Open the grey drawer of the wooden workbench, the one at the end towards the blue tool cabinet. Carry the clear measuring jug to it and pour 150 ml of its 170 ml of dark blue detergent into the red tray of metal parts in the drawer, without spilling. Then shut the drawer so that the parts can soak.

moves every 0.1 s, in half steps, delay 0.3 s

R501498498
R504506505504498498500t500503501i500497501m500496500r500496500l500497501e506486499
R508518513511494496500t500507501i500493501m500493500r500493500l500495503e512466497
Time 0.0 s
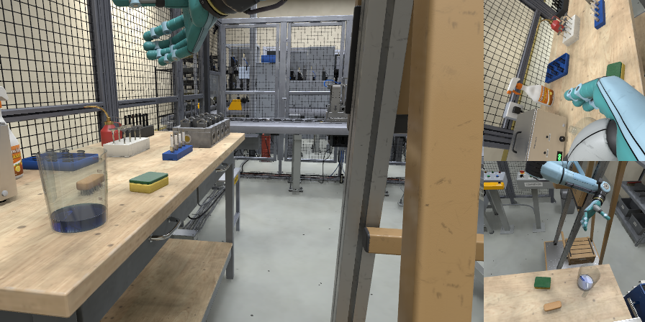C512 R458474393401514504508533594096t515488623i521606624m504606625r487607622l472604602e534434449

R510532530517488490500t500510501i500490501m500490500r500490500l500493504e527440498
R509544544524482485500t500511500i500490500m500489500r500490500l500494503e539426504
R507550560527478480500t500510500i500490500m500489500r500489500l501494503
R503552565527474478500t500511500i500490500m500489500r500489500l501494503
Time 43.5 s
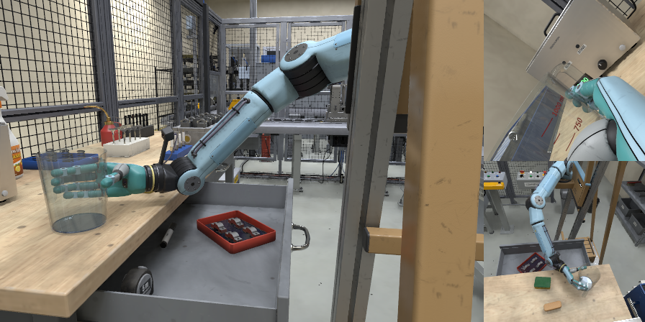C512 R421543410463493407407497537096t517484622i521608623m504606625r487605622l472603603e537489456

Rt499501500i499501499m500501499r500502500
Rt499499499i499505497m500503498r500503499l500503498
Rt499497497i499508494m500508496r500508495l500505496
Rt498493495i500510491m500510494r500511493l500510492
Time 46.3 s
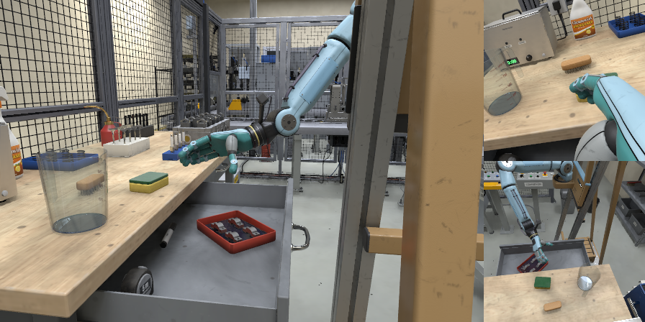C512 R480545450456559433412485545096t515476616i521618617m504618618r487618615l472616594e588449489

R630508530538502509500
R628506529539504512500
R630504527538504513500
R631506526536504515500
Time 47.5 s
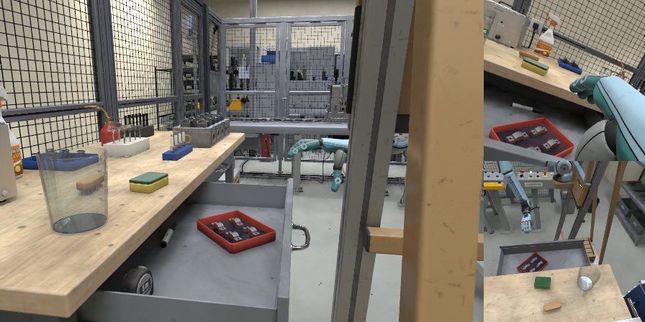C512 R547556468437577491424441528096t515476616i521618617m504618618r487618615l472616594e634448490

R511632496516504499500
R504630495514504501500
R495620496514504501500
R487602498512504501500
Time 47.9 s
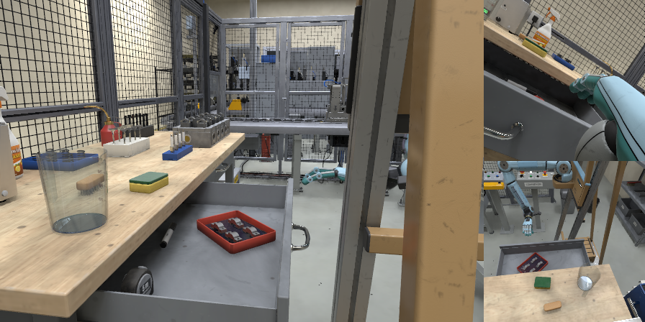C512 R555578470435575505427435521096t515476616i521618617m504618618r487618615l472616594e640471490

R476568502508504499500
R470534503
R478510503
R487502500
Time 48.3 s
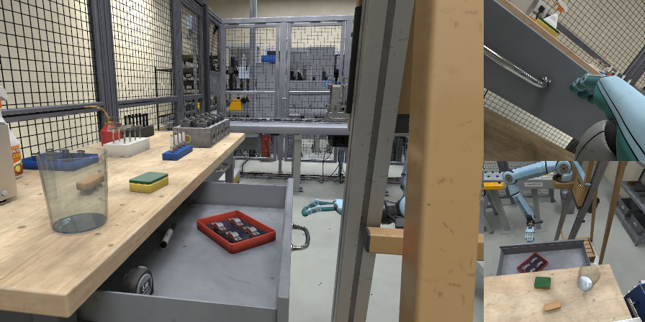C512 R555600470434574513428433517096t515476616i521618617m504618618r487618615l472616594e639493486

hold
hold
hold
R490498500
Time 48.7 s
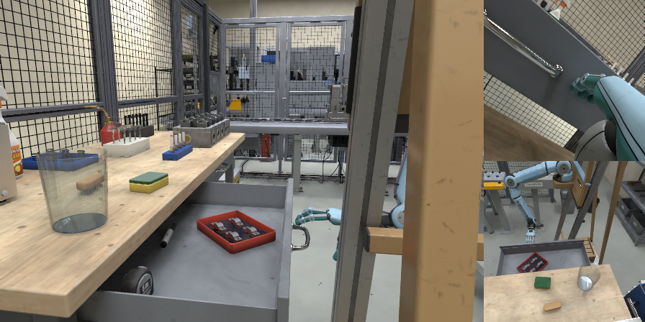C512 R551604471435574515428433517096t515476616i521618617m504618618r487618615l472616594e636498485

R478498503
R458498506
R443498509
R422498511
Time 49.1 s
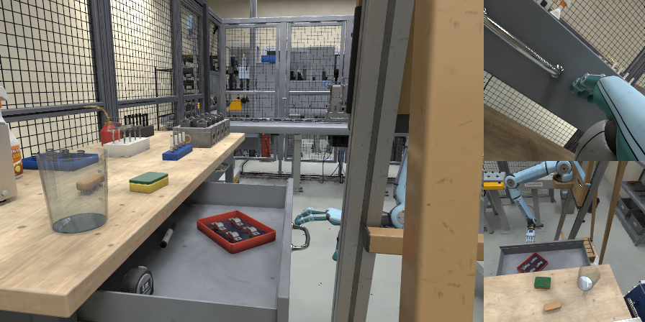C512 R550604471435574515428433517096t515476616i521618617m504618618r487618615l472616594e636498485

R408500513
R396500515i500502499
R392500517
R392498517i500502499
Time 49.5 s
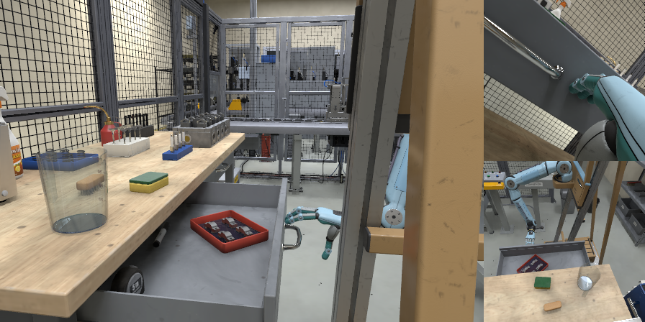C512 R542604472434574515428433516096t515476616i521616617m504618618r487618615l472616594e630499486

R392498517
R392498517
R392498517
R394498515
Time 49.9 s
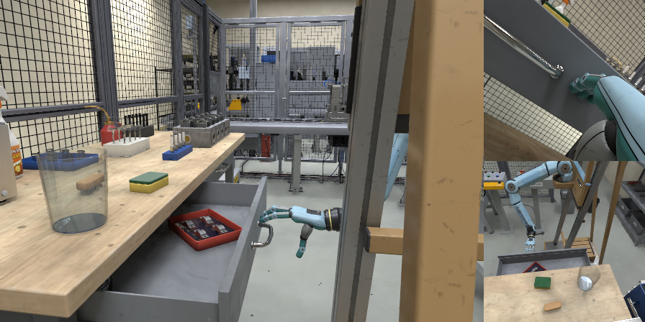C512 R524604475434574515428433516096t515476616i522617617m504618618r487618615l472616594e619502486

R395498516i499502499
R395498516
R397498517i499503499
R401498515
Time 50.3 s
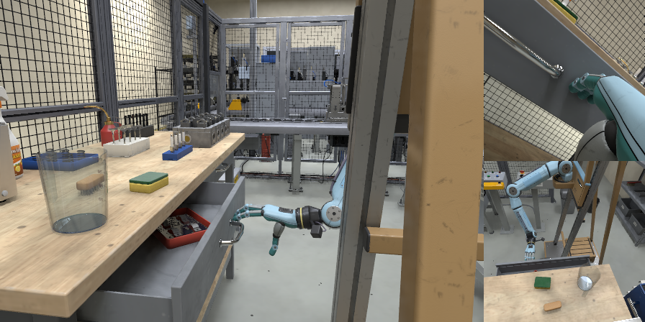C512 R505604479434574514428433516096t515476616i522617617m504618618r487618615l472616594e606504485

R406496515
R418496513
R426496512i498503499
R436498509
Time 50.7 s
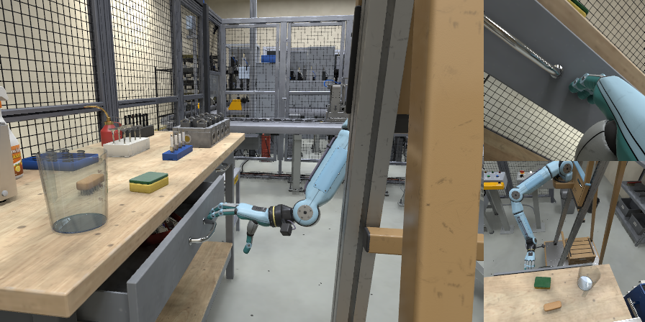C512 R486604482434574514428433516096t515476616i522617617m504618618r487618615l472616594e593506483

R443498509
R452498507i499503498e470514483
R461498506
R469498504
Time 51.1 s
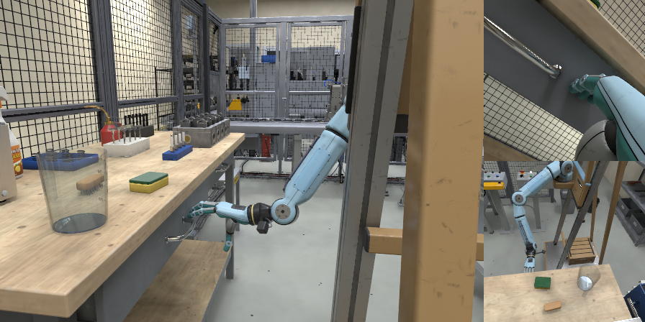C512 R473604484435574514428433516096t515476616i521617618m504618618r487618615l472616594e582507479

R476498502i500501499
R484498501i501498500
Ri501498501
hold
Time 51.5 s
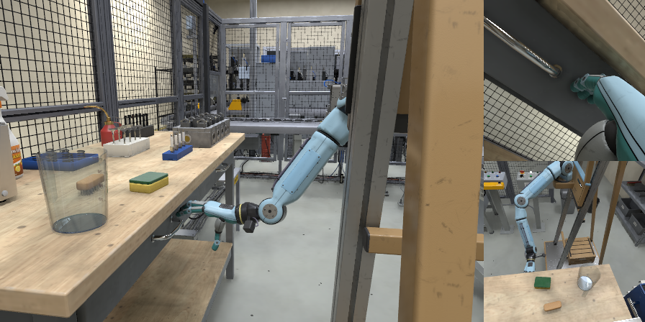C512 R465604485435574515428433516096t515476616i520619616m504618618r487618615l472616594e577509476

hold
Ri501500500
hold
R501502498
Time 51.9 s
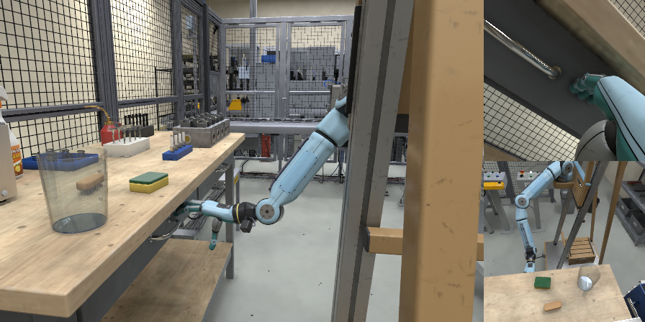C512 R463604486434573515428432516096t515476616i520617617m504618618r487618615l472616594e576510475

R512500497i501501500
R530496493
R558488489
R581482486
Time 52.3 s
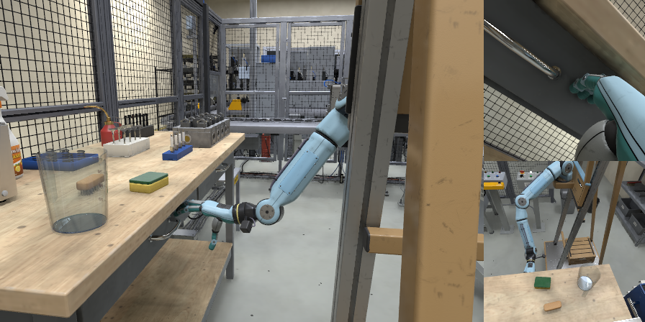C512 R463604486433573515429432516096t515476616i521617617m504618618r487618615l472616594e576510475

R598478483
R604478481
R600480483
R588482483
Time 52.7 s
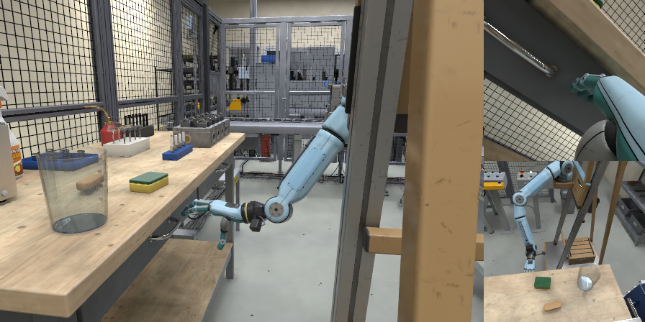C512 R472602484435574515428433517096t515476616i521618617m504618618r487618615l472616594e583507479

R567486488e555486517
R544490491
hold
R508496496
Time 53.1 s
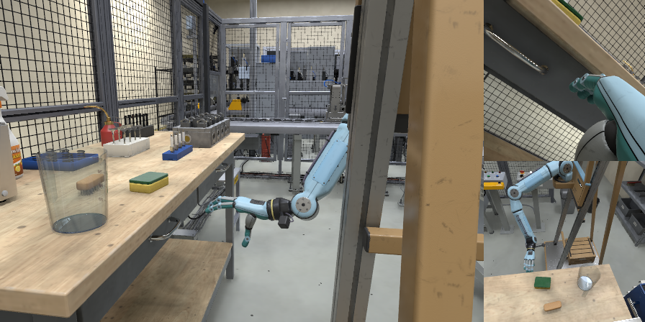C512 R489599481435574515428433517096t515476616i521618617m504618618r487618615l472616594e596501485

hold
hold
R500498500
hold
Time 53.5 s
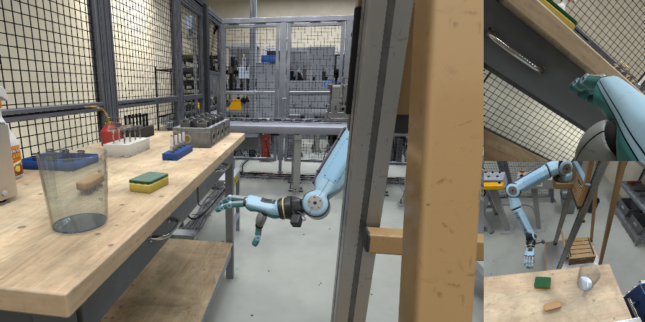C512 R495598480435574515428433517096t515476616i521618617m504618618r487618615l472616594e601500486

hold
hold
hold
hold
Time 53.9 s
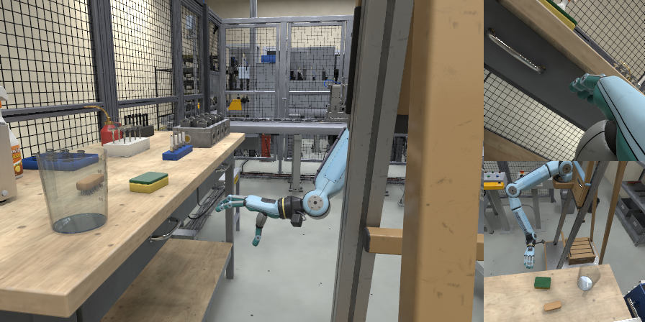C512 R495598480435574515428433517096t515476616i521618617m504618618r487618615l472616594e601500486

hold
hold
hold
hold
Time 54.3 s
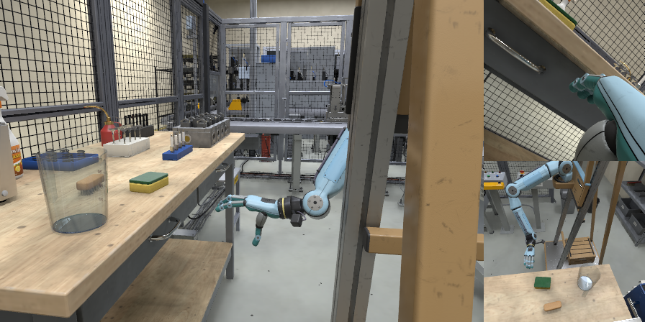C512 R495598480435574515428433517096t515476616i521618617m504618618r487618615l472616594e601500486

hold
hold
hold
hold
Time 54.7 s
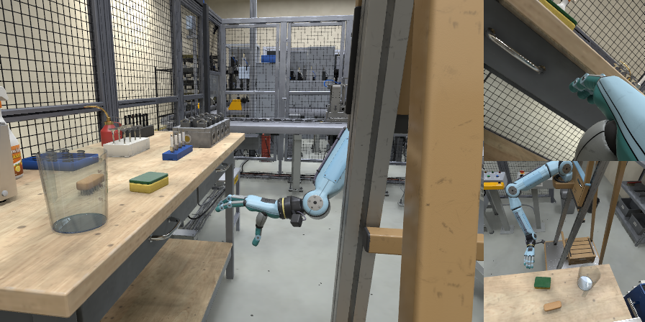C512 R495598480435574515428433517096t515476616i521618617m504618618r487618615l472616594e601500486

hold
hold
hold
hold
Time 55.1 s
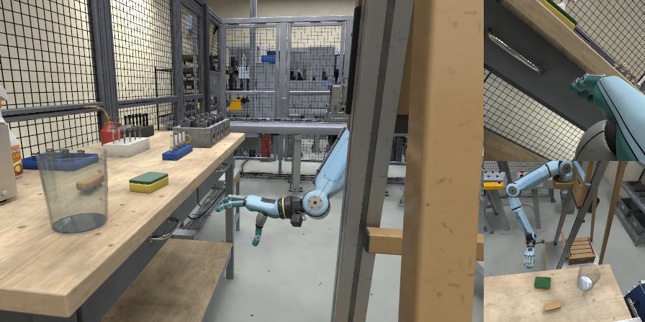C512 R495598480435574515428433517096t515476616i521618617m504618618r487618615l472616594e601500486

done
